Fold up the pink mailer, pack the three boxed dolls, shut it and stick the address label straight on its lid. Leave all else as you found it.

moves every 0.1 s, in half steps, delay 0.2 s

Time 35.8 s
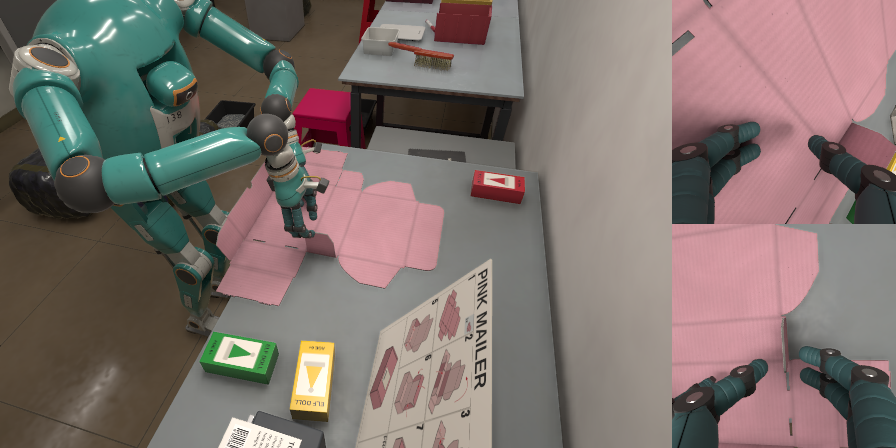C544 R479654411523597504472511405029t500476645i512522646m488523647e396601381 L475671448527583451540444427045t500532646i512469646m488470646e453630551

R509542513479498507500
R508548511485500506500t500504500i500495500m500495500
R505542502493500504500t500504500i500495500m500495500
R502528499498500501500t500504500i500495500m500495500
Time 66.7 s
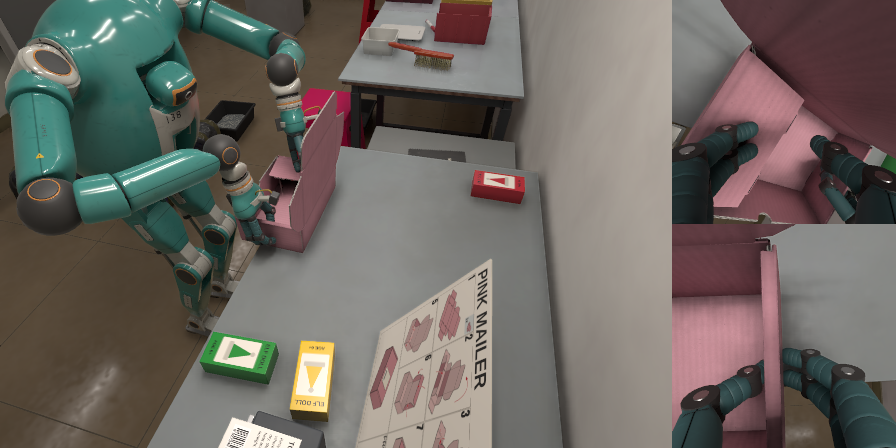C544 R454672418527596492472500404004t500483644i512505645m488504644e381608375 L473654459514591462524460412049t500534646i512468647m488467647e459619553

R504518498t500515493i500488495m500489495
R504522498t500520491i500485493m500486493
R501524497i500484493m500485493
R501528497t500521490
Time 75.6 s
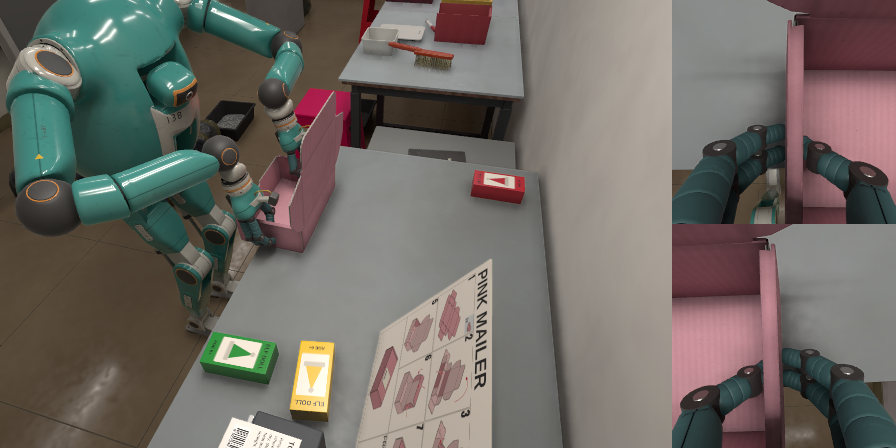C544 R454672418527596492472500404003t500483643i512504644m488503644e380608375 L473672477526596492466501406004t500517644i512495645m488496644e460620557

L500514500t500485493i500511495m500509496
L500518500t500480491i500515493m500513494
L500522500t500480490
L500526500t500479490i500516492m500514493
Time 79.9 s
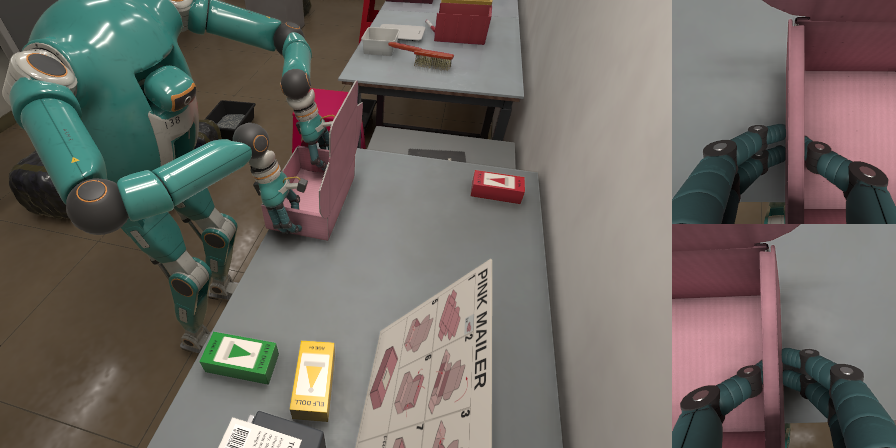C544 R468670422528596493475500403003t500483644i512504645m488503644e397611374 L486670482527596491468500405003t500517643i512496644m488497644e461616560

B511465500
B511464500
B511465500
B511466501
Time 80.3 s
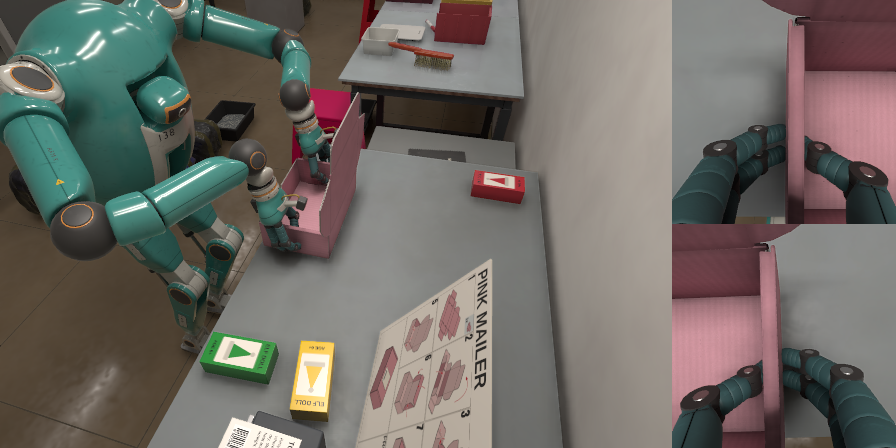C544 R469670407528596493475500403003t500483644i512504645m488503644e397611358 L487670467527596491468500405003t500517643i512496644m488497644e461616544

B510468501
B509470500
B508474500
B507479500
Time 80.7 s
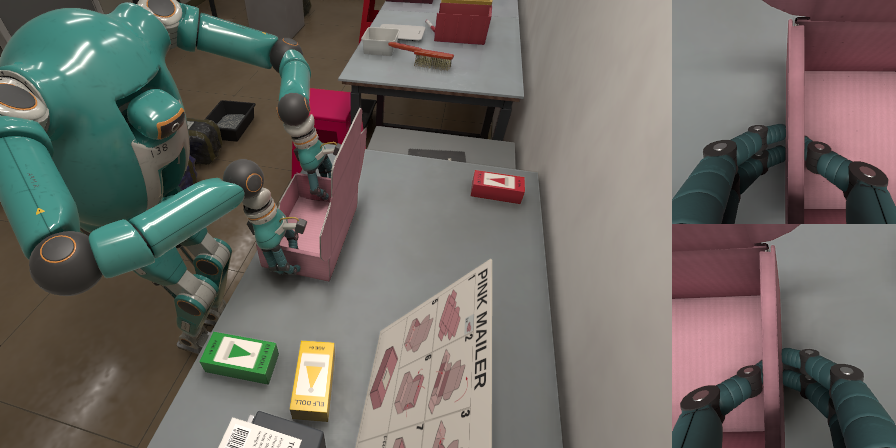C544 R469670391528596493475500403003t500483644i512504645m488503644e398611343 L487670452527596491468500405003t500517643i512496644m488497644e462616529

B505485500
B503490500
hold
hold
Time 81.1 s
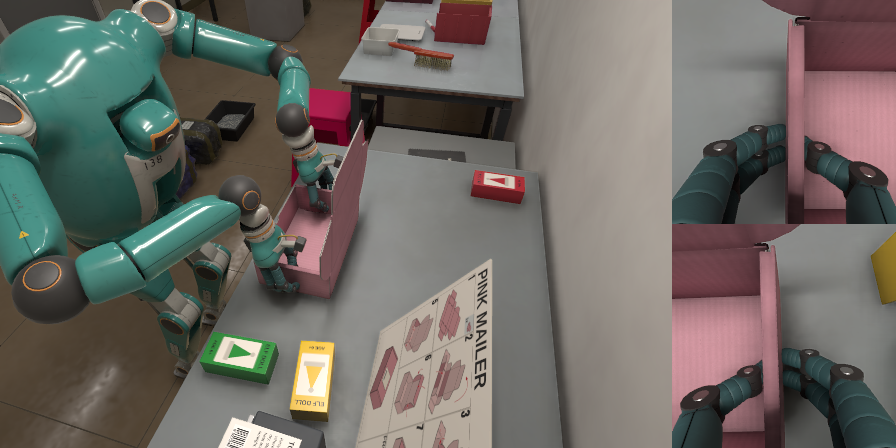C544 R470670383528596493475500403003t500483644i512504645m488503644e398611337 L487670443527596491468500405003t500517643i512496644m488497644e462616523

hold
hold
hold
hold
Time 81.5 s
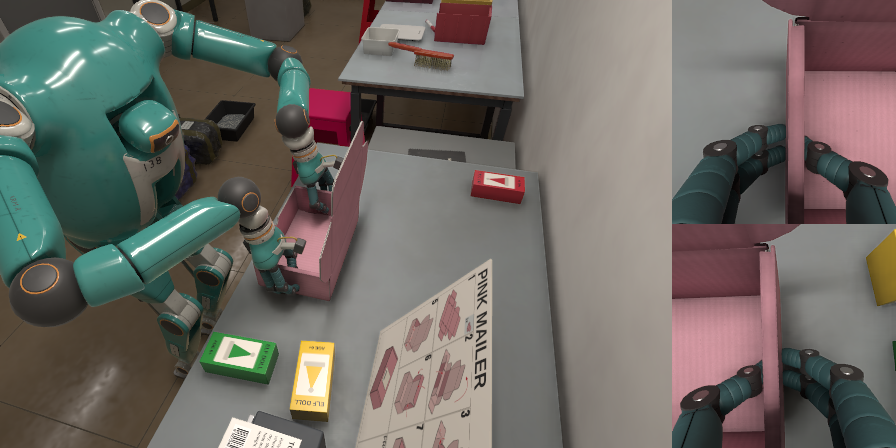C544 R469670382528596493475500403003t500483644i512504645m488503644e398611336 L487670443527596491468500405003t500517643i512496644m488497644e462616522

hold
hold
R500510500 L500510500
R500518500 L500518500
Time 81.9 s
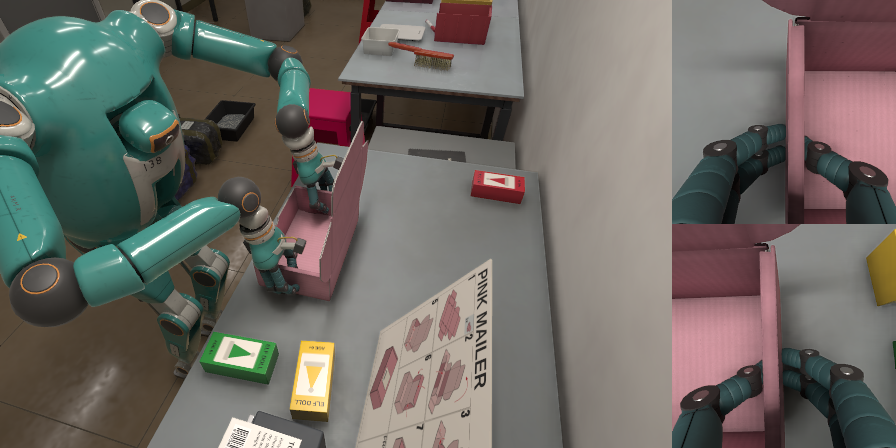C544 R469670382528596493475500403003t500483644i512504645m488503644e398611336 L487670442527596491468500405003t500517643i512496644m488497644e462616522

R500516500 L500514500
R500506500
L500508500
hold
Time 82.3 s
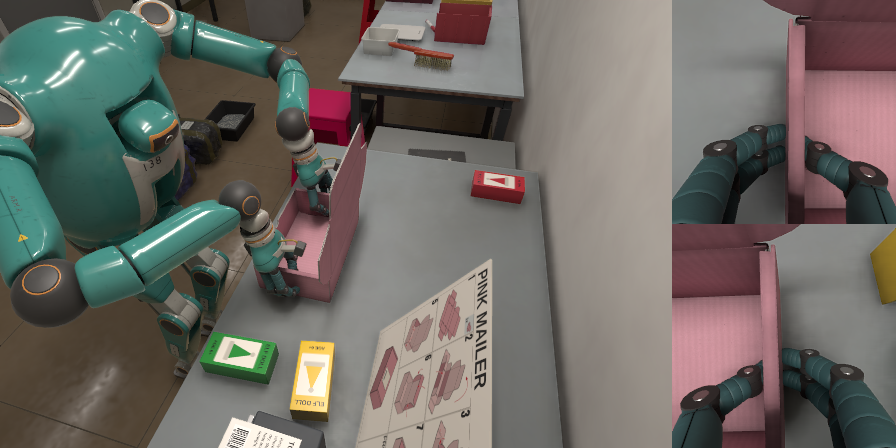C544 R469672382528596493475500403003t500483644i512504644m488503644e398612336 L487672442527596491468500405003t500517643i512496644m488497644e461617522

R502500499500500500500 L502500499500500500500
hold
hold
hold
R500500500 L500500500
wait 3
Rt500521490i500485492m500486493 Lm500514493
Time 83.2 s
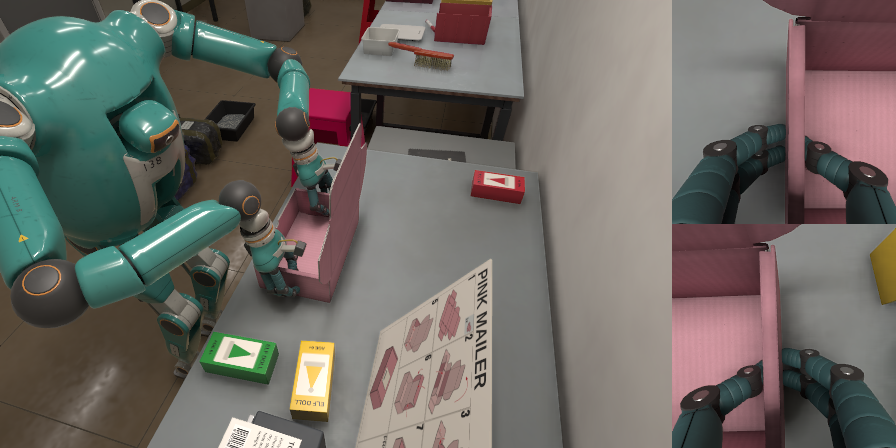C544 R469672382528596493475500403005t500482644i512504645m488504645e398612336 L487672442527596491469500405005t500518644i512495645m488496645e462617522

Rt500510496i500493497m500493497 Lt500490496i500508497m500507497
Rt500499500i500500501m500500501 Lt500501500i500500501m500501500
Rt500498500i500501500m500502500 Lt500502500i500499500m500499500
Rt500498500i500503500m500503500 Lt500502500i500497500m500497500
Rt500497499i500504499m500504499 Lt500503500i500496500m500496500
Rt500491500i500516500m500515500 Lt500510501i500484501m500484501
Rt500480501i500523501m500523501 Lt500519501i500477501m500477501
Rt500475502i500529502m500529502 Lt500514501i500480501m500479501
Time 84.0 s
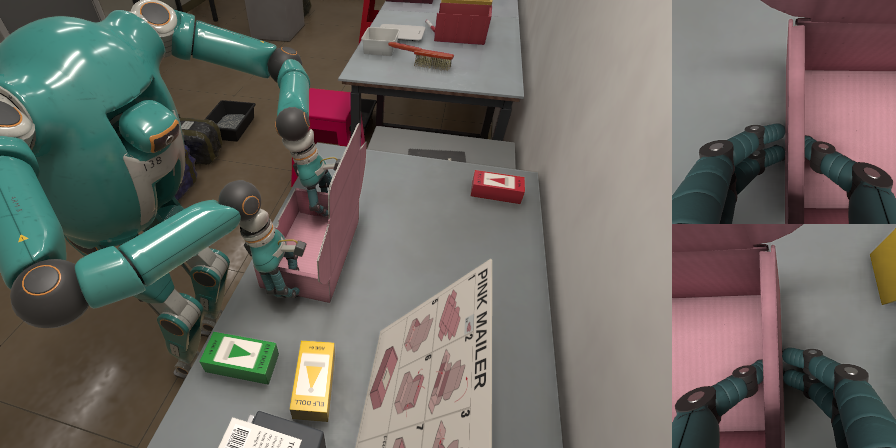C544 R469672382528596493475500403012t500479644i512508645m488507645e398612336 L487672442527596491468500405012t500521644i512492645m488493645e462617522

Rt500473501i500531501m500531501 Lt500506501
Rt500483500m500523500 Lt500498500
Rt500493500i500513500m500514500 Lt500496500i500497500m500497500
Rt500501500
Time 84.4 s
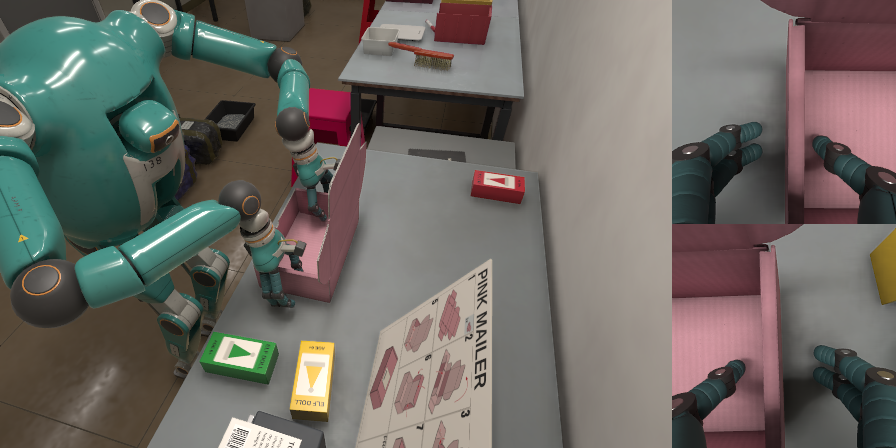C544 R469672382528596493475500403073t500450646i512541647m488540647e398612336 L487672442527596491468500405048t500536645i512471646m488471646e462617522

hold
Ri500501500
R500494500 L500494500
R500486500 L498484501
R495464503 L495460503501498502500
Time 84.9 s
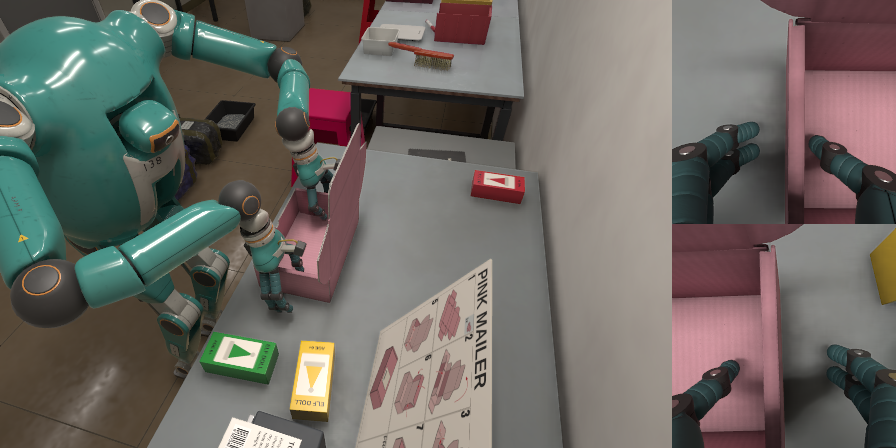C544 R469672382528596493475500403084t500448646i512549647m488550647e398612336 L487672442527596491468500405046t500533645i512469646m488469646e462617522

R488436504501502502500 L488432504501494502500
R483422498 L484416513495494503500
R477424487 L482418526488498507500
R467446459 L486434558475504513500
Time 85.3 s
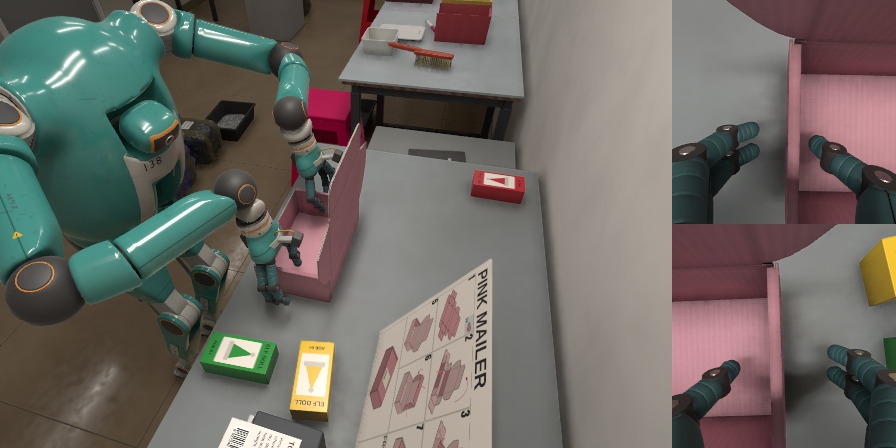C544 R468661382528596493474500403083t500449646i512549647m488550647e398606334 L485661443527596491471499404046t500532645i512469646m488469646e463611523

R460474421501498502500 L492452591459510520500
R451494397501496502500 L495472584461510516500
R450498390500496500500 L497488540
R450502386500496500500 L498498505496502502500
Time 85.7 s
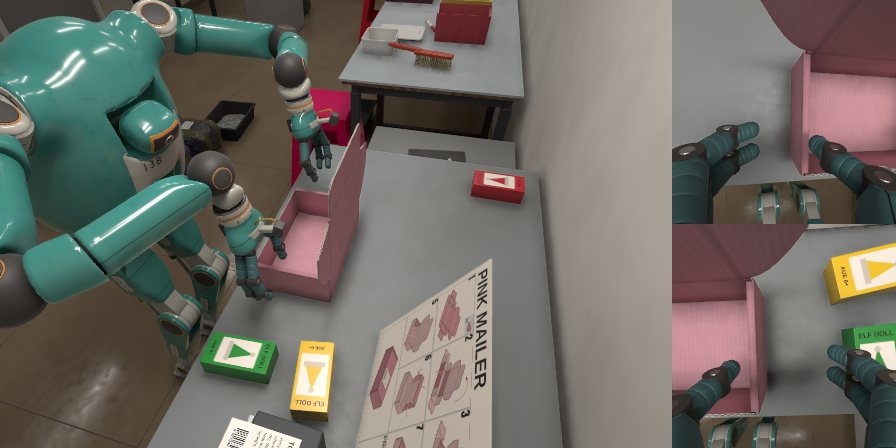C544 R460652370527596493475500403083t500449646i512549647m488550647e384599325 L483648457516594469468475408046t500532645i512468646m488469646e456608549

R452504385500496500500
R465500417498496501500
R484498466
hold
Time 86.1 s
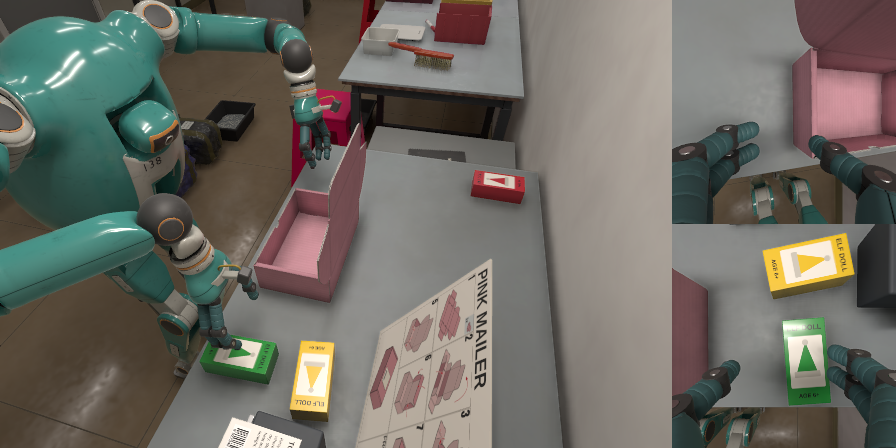C544 R450652346527596494478500402084t500449646i512549647m488550647e365590319 L482647459514593465467471410046t500532645i512468646m488469646e455608551

R502500499
hold
hold
hold
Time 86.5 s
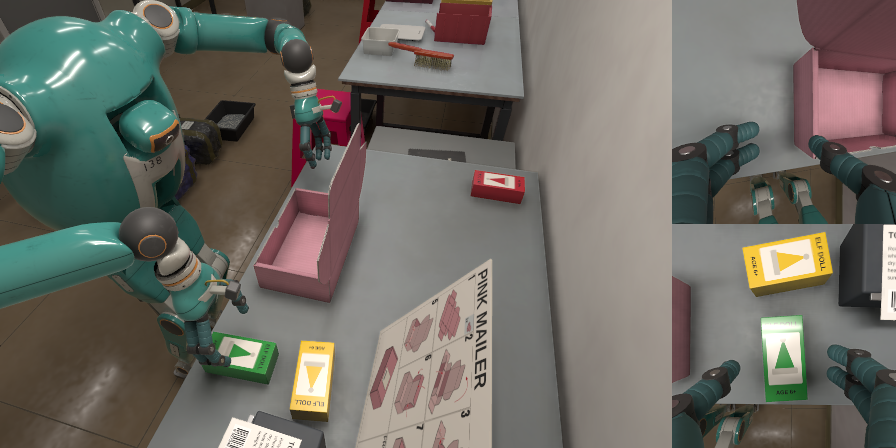C544 R449652344527596494479500402084t500449646i512549647m488550647e364590319 L482647459514593465467471410046t500532645i512468646m488469646e455608551

R500498500 L500498500
L500496500
hold
hold
R498504501t500501500
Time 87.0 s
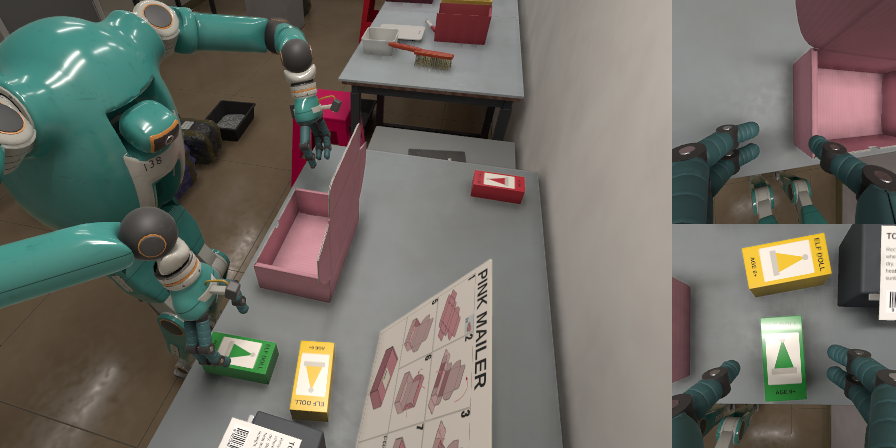C544 R449652344527596494479500402084t500449646i512549647m488550647e364589319 L482646459514593465467471410046t500532645i512468646m488469646e456608550

R497526504500498500500t500505500i500495500m500495500
R497552504
R497562504502498499500t500504500
R498556501502498499500t500502500i500495500m500495500
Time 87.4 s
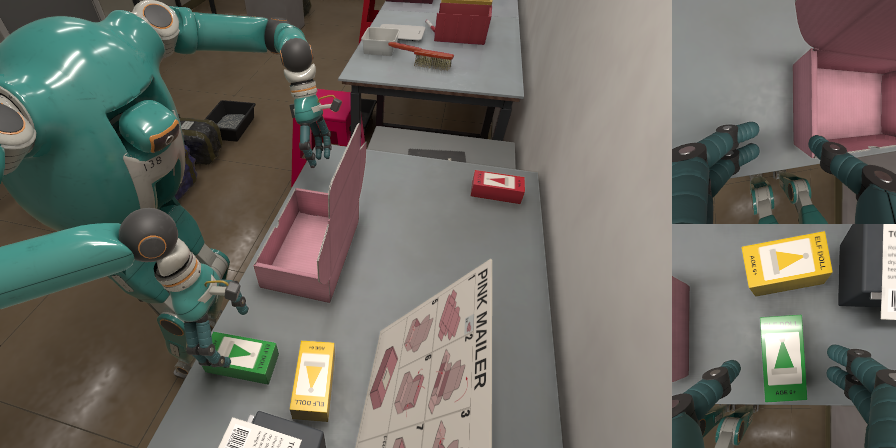C544 R449655345527596494479500402079t500451646i512547647m488548647e364592319 L482646459514593465467471410046t500532645i512468646m488469646e456608551

R500550500500498500500t500502500i500495500m500495500
R500544500t500502500i500495500m500495500
R500526500t500503500i500495500m500495500
R500508500t500504500i500495500m500495500
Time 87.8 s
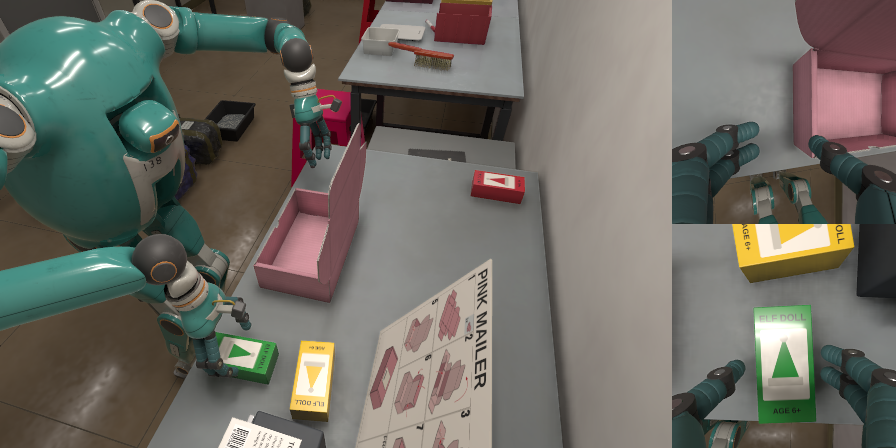C544 R448666345527596495481501402071t500454646i512542647m488543647e365596319 L482646459514593465467471410046t500532645i512468646m488469646e456608550

Rt500505500i500495500m500495500
Rt500505500i500495500m500495500
Rt500505500i500495500m500495500
Rt500501500i500499500m500499500
